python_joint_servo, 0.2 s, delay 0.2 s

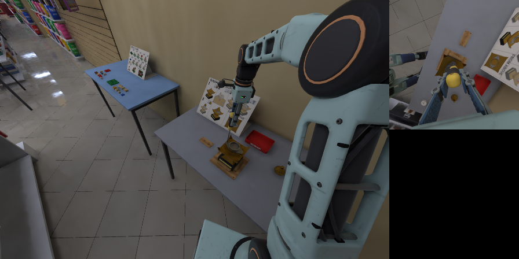R joints -12 24 6 89 -3 68 94, 519 151 316, -1 0 -100, 96 27 -1, 31. Torso joints 411. Base. Camera -4 162 749, 66 23 -72, 34 -94 0
arm.servo_j([-0.217, 0.423, 0.112, 1.551, -0.051, 1.178, 1.636])
arm.gripper.move(0.031)
torso.move(0.411)
base.move(0.000, 0.000, 0.000)

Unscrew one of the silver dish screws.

arm.servo_j([-0.328, 0.423, -0.035, 1.560, 0.009, 1.167, 2.335])
arm.gripper.move(0.021)
